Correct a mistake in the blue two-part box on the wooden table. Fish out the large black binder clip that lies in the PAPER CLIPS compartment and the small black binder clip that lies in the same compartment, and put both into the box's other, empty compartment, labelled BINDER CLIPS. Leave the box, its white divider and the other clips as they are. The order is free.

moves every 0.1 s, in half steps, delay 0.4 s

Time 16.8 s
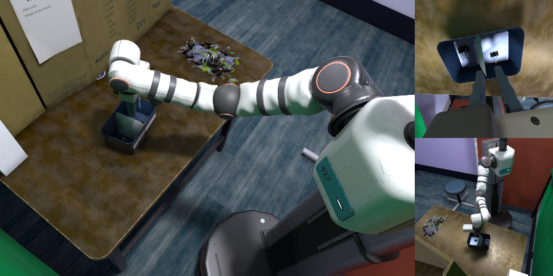C556 R468677381500600500523500597023e533634364

hold
R501498496499498502500
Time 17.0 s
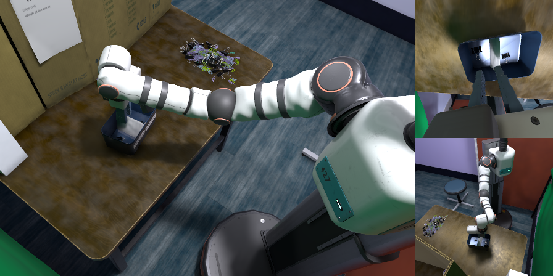C556 R464676375499600500521501598023e530632360

hold
hold
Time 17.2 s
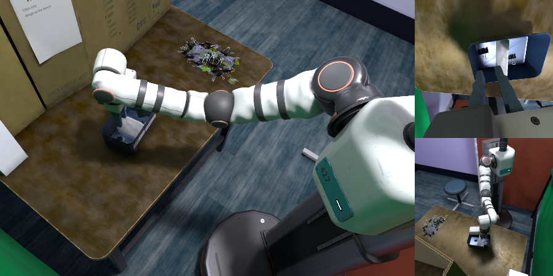C556 R462676373498600500521501598023e529632359

R502512499
R505528497
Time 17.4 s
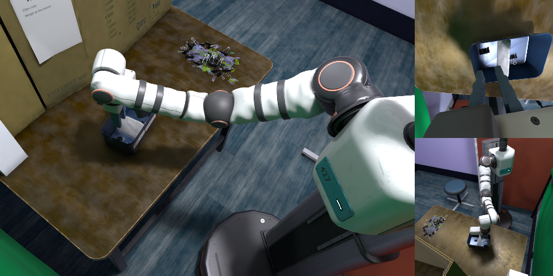C556 R462676373498600499521501598023e529631358

R507552492499498502500
R507570490499496502500
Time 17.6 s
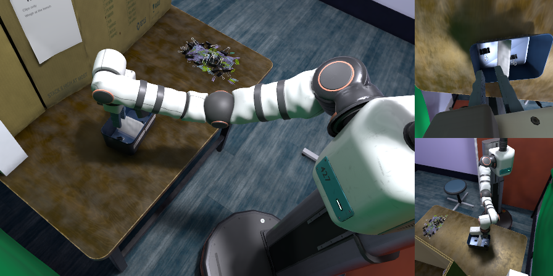C556 R462676373497600499520501598023e529632358

R506570494
R506562495500498500500
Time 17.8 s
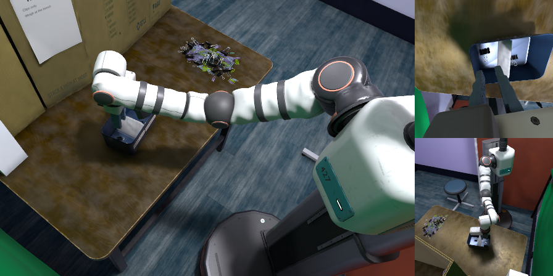C556 R462678373497600499520501598023e529632358

R503546497
R502530499
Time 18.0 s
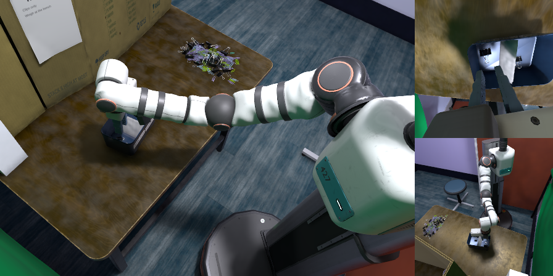C556 R463687372497600499519502598023e531634357

R502518501
R501508502
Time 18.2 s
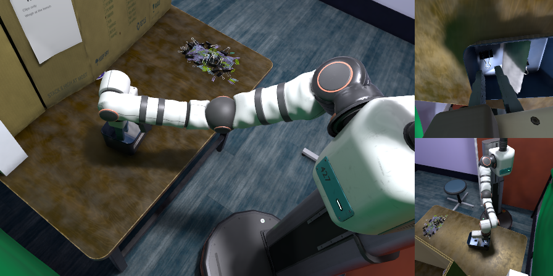C556 R463695371497600498518502598023e531634356

R502502501
hold
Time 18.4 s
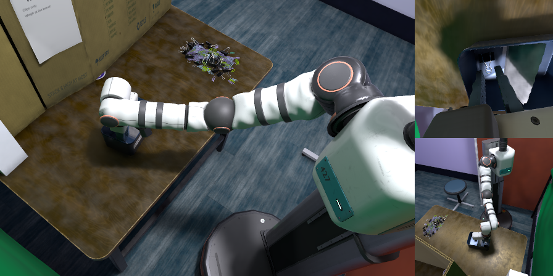C556 R463698371497600498518502598023e530634355

hold
hold
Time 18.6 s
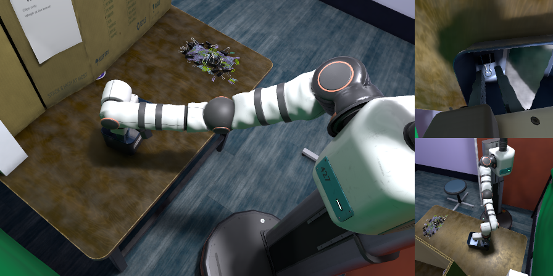C556 R463700371497600498518502598023e530633355

R502498499499500502478
hold
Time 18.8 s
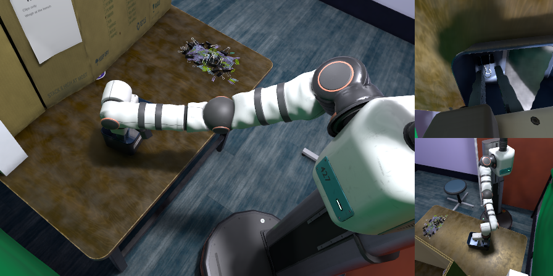C556 R463700371497600498518502598023e530633355

R502498501500500500500
hold
R502498499
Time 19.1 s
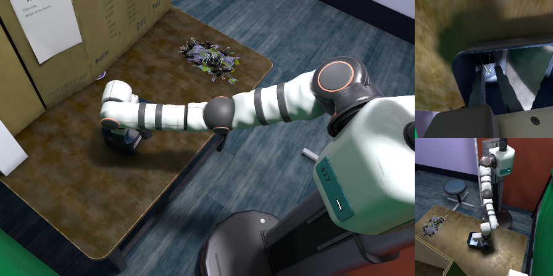C556 R463700371496600498518502598022e530634355

hold
R502490499
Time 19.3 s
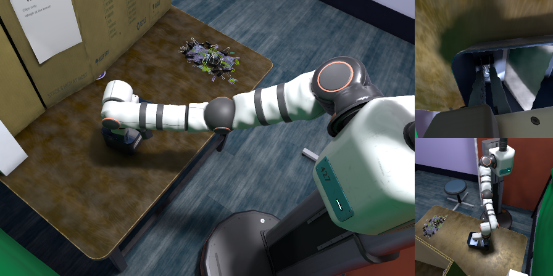C556 R463700371496600498518503598012e531634355

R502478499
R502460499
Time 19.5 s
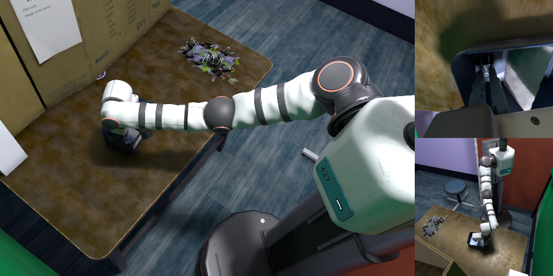C556 R463700372497600498518502598011e530634355

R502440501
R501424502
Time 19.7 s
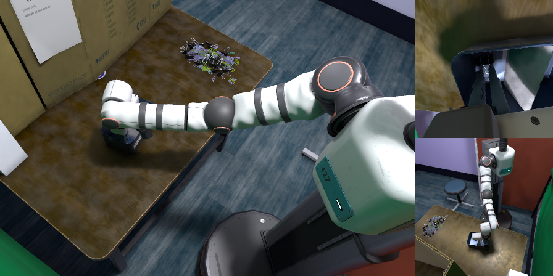C556 R463700372497600498518502598011e530634355

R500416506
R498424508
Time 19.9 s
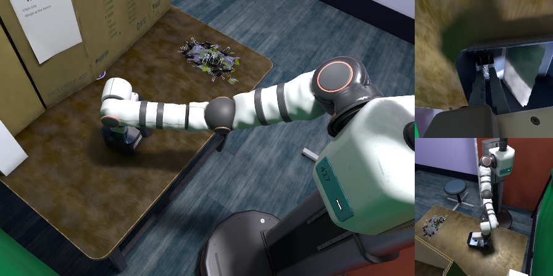C556 R463697372496600498518502598012e531634356

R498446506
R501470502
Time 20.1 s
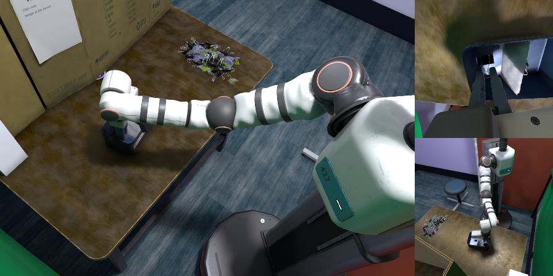C556 R463687372496600499518502598013e532635358

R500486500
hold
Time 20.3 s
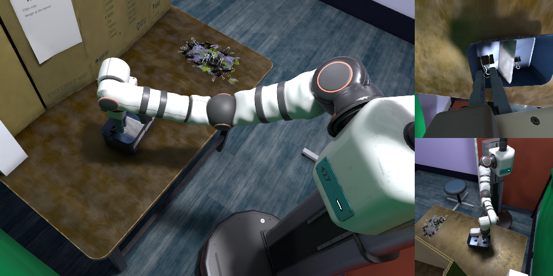C556 R463679373496600498518502598013e531633359

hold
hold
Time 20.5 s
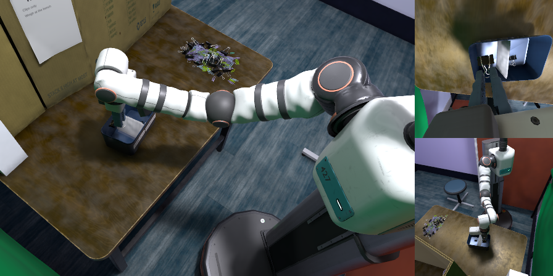C556 R463675374497600498518502598013e530632359

R507500511
R512502529
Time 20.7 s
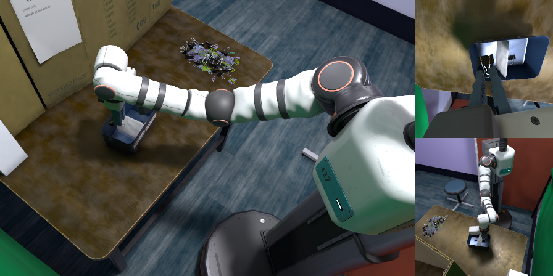C556 R462675374497600498518502598012e530632359

R519504554
R523508574500502500500
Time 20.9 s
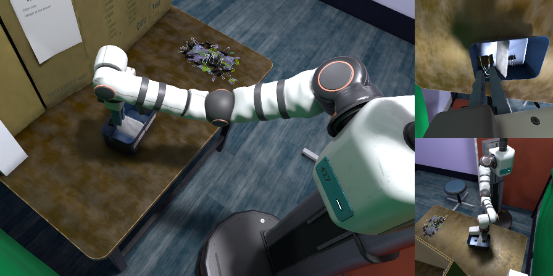C556 R462675374497600498518502598011e530632359

R526522579
R522540572
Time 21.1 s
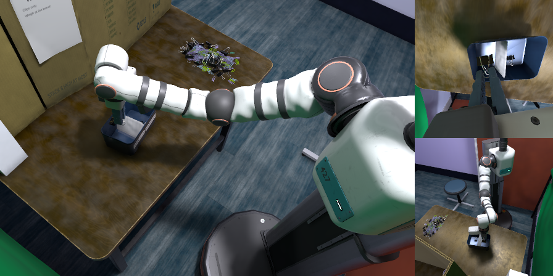C556 R463675377497600498518502598011e531632362

R514560544
R507572517
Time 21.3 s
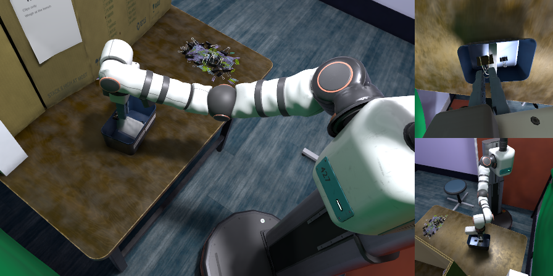C556 R466676385497600498518503598011e532632367

R504570501
R501560498
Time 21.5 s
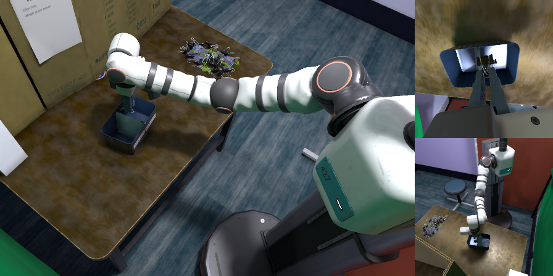C556 R468681393497600497519503598011e534631371

R501544498
R501528496
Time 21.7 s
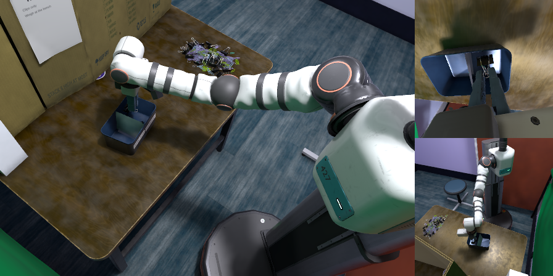C556 R469689396497600497519503598011e534631371

hold
R501500496502500501500
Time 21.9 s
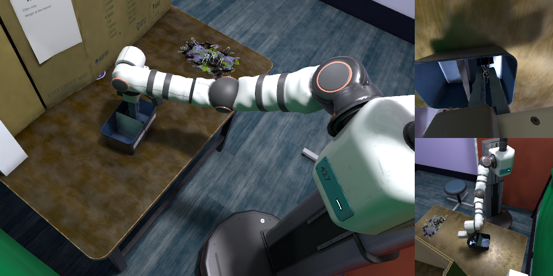C556 R469696396497600497519503598011e532630369

R502500499
hold
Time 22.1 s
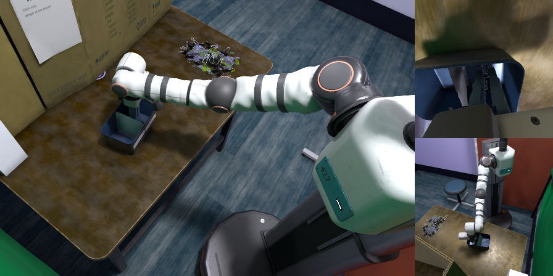C556 R469700396497600498519503598011e530629367

hold
R503500497500500500511
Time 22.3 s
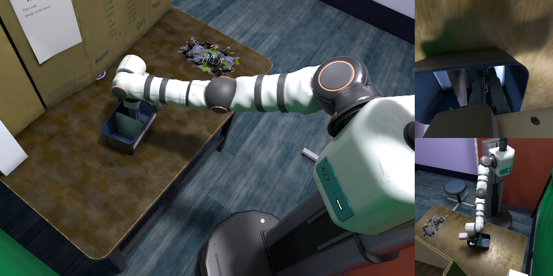C556 R469700396496600498519502598011e530629367

hold
hold
